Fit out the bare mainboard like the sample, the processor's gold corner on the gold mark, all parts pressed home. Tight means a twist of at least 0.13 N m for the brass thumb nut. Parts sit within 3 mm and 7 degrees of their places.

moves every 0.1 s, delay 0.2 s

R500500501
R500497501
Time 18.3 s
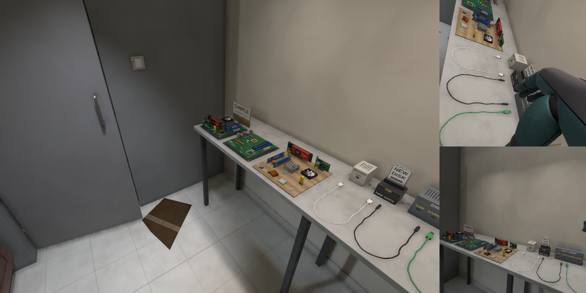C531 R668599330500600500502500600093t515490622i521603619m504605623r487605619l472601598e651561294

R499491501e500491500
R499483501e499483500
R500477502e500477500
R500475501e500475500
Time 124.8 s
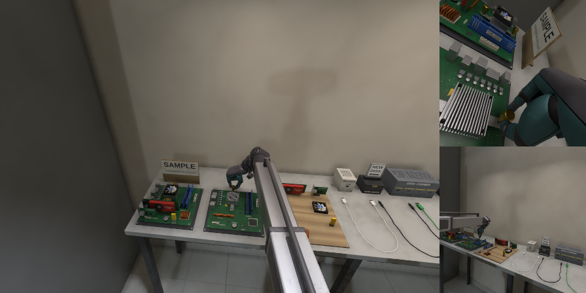C531 R516681453501600500408501539000t515535622i516562622m507532570r492528564l484531556e545629421

hold
R501501502500500501500
R501502503500500502500
R501502502
R501502500
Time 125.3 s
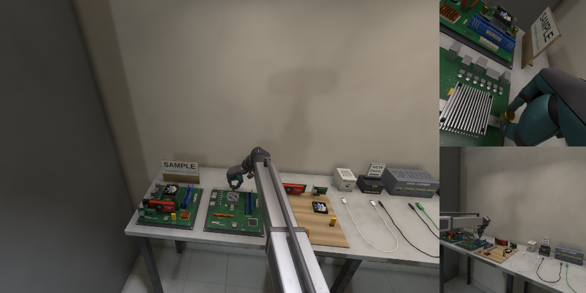C531 R516681454500600500408500539000t515535622i516562622m507532570r492528564l484531556e545630421

R501503499
R501505500t504518493
R500505500
R500504500
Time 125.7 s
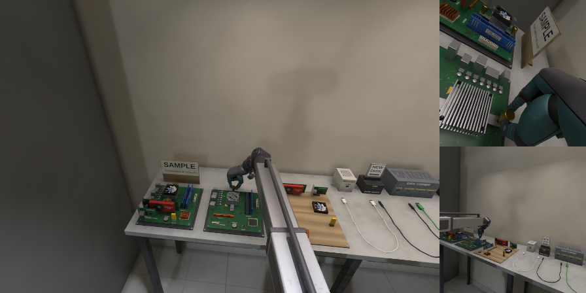C531 R517683454499600500408499539000t516535622i516562622m507532570r492528564l484531556e546632421

R501502500
hold
hold
Rt501510496i501490497m500500502r500500502l500500502
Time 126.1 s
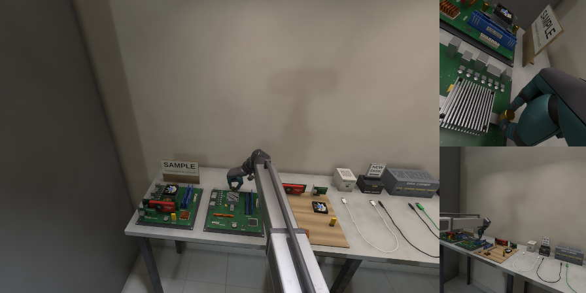C531 R516684454499600500408499539000t516535622i516562622m507532570r492528564l484531556e545632421

Rt500496500i500504500m500501503r500500503l500500503
Rt499495500i502505500m500501504r500501504l500500504
Rt495497500i506503500m500501504r500501504
Rt490501500i510499500m500501504l500500503
Rt488505500i511495500r500500503
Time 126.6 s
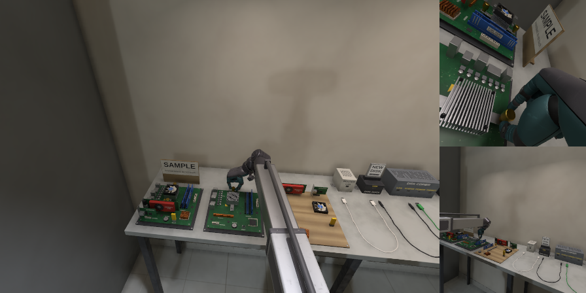C531 R517684454499600500408500539003t513531622i520566622m507533575r492529569l483531560e546633421

Rt492507500i507493500m500500502l500500502
Rt501510499i500490499m500500502r500500502
Rt510515497i494485496l500501502
Rt514518495i492482494m500500502
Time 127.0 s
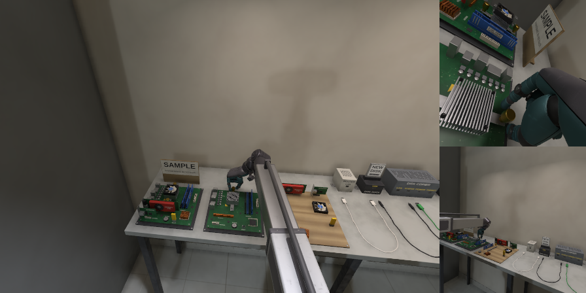C531 R517684454499600500408500539000t504537622i529559622m507534578r492529572l483530562e546633421

Rt514513497i493487496r500501501
Rt514513496i494487495
Rt514515494
Ri496485495m499500502
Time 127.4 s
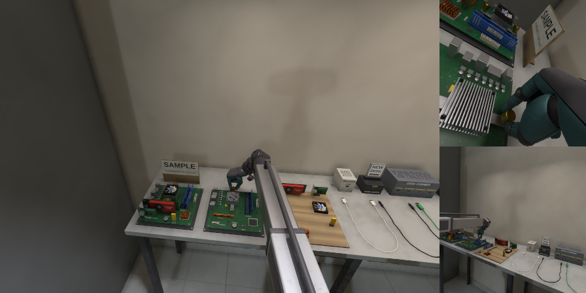C531 R516684454500600500408500539000t509537623i524559622m507535578r492530573l483531563e545632421

Rt512517492i495483494r500500501l500500501
Rt511518491i495481493
Rt510520491
Ri501480494
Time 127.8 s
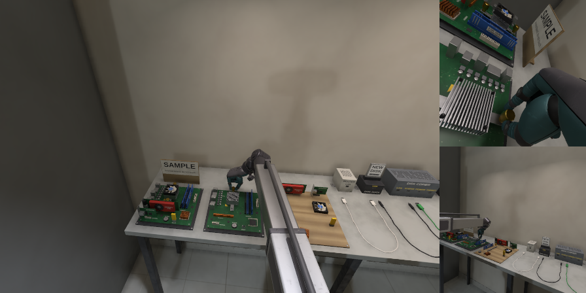C531 R516684454499600500408500539000t516535623i517562622m506535580r492530574l483531564e545632421

R501500500t505521491
Rt499499499i500501500
Rt499496499i499504500
Ri499505500
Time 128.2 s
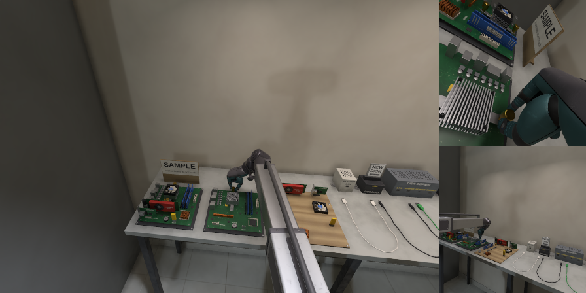C531 R516684454499600500408500539000t519534623i516563622m506535580r492530574l483531564e546633421

Rt495497500i503503500m500500501
Rt490500500i508500500
Rt487504500i512496499
Rt489506500i511494500
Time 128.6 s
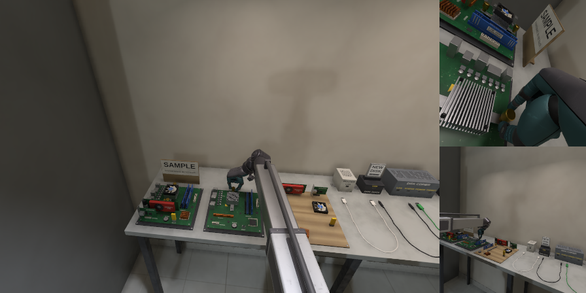C531 R517684454499600500408500539004t513531622i519566623m506535581r492530574l483531564e546633421

Rt497509499i504492499
Rt506513498i496487497
Rt512518495i492482494
Rt514513497i493486495
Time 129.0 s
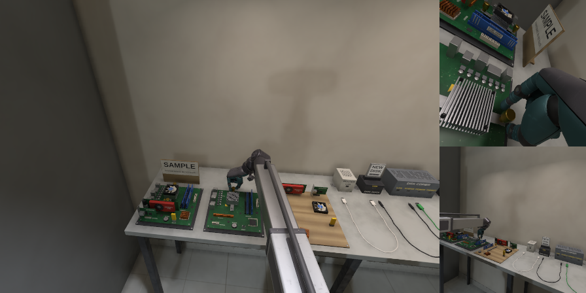C531 R516684454499600500408500539000t506538622i528557622m506535581r492530574l483531564e545633421

Rt514513496
Rt514514495
Rt513516494
Rt512517493i495484495
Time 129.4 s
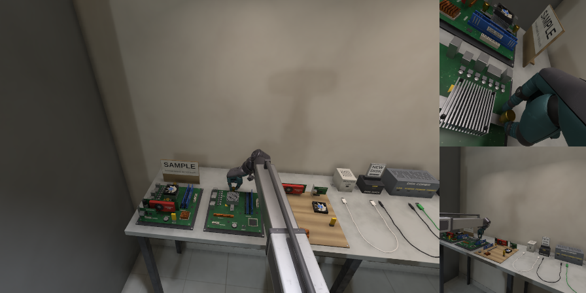C531 R516684454499600500408500539000t509537623i525559622m506535581r492530574l483531564e545633421

Rt512518492i495483494
Rt511519491i496481493
hold
hold
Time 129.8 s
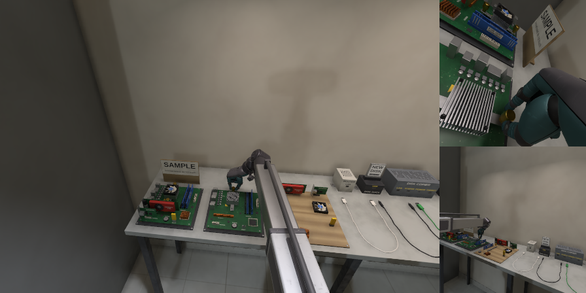C531 R516684454499600500408500539000t515535623i518562622m506535581r492530574l483531564e545633421

Rt502500499i498500500
Rt501497499i498503500
Rt501496499i498504500
Rt499497500i501503500
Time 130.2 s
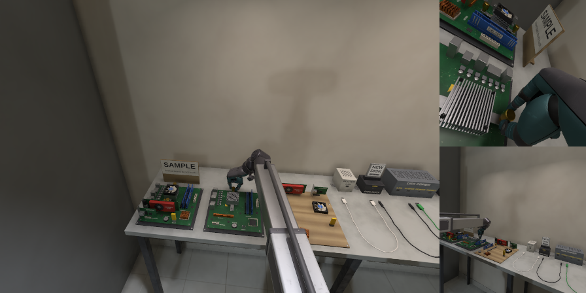C531 R517684454499600500408500539001t517533622i516564622m506535581r492530574l483531564e546633421

Rt493499500i506501500
Rt488503500i511497500
Rt487506499i512495499
Rt493507500i507493499
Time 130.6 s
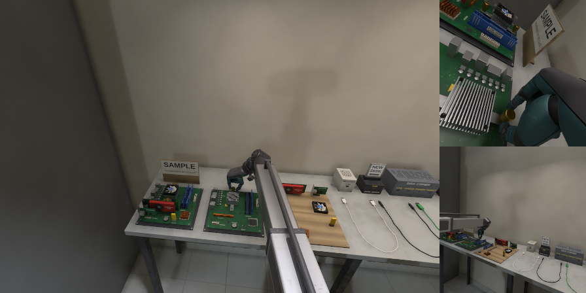C531 R517684454499600500408500539003t510532622i522565623m506535581r492530574l483531564e545633421

Rt503511499i500490498
Rt511516497i493484496
Rt514519495i492482494
Rt514513496i494487495
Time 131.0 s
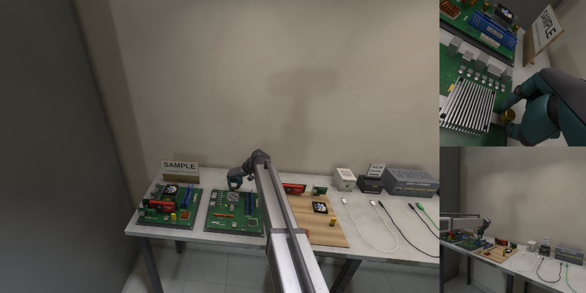C531 R516684454499600500408500539000t506538622i527557622m506536581r492530574l483531564e545633421

Ri496488496
Rt515515494i496487495
Rt514517493i496486495
Rt513518492i495484494
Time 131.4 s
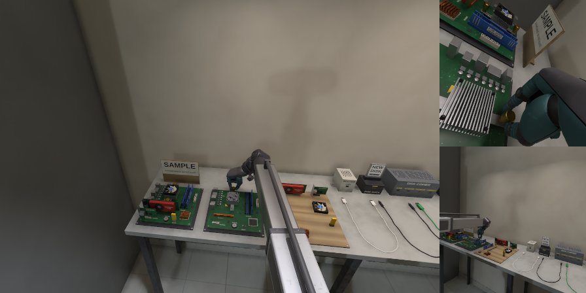C531 R517684454499600500408500539000t510536623i524559622m506535581r492530574l483531564e545633421

Rt511519491
hold
Ri500480493
Rt507521490
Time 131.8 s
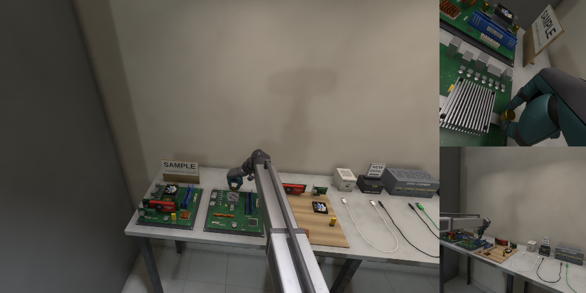C531 R516684454499600500408500539000t515535623i519562622m506535581r492530574l483531564e546633421

Rt502499499i497502500
Rt502496499i497505500
Rt501496500
Rt496497500i504502500
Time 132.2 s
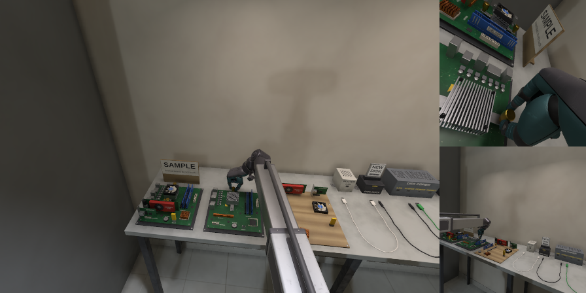C531 R517684454499600500408500539002t517533622i516565622m506535581r492530574l483531564e546633421

Rt490501500i509499500
Rt487505500i512495500
Rt490507500i509494500
Rt498509499i502491499
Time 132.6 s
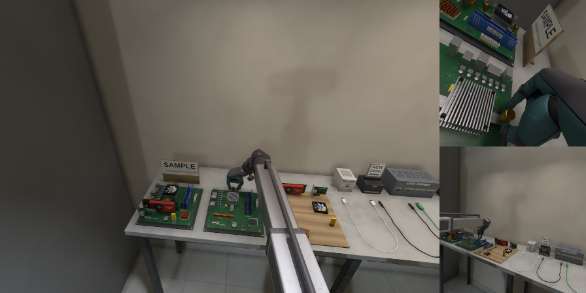C531 R516684454499600500408500539002t508533622i525564623m506535581r492530574l483531564e546633421

Rt508514497i495486496
Rt513518495i492482494
Rt515513497i494487496
Rt514513496
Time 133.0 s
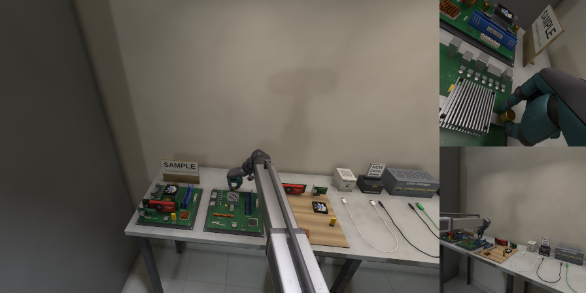C531 R516684454499600500408500539000t507538623i526557622m506536581r492530574l483531564e545633421

Rt514515495
Rt513516493i495486495
Rt513518492i495485494
Rt513519491i495483494
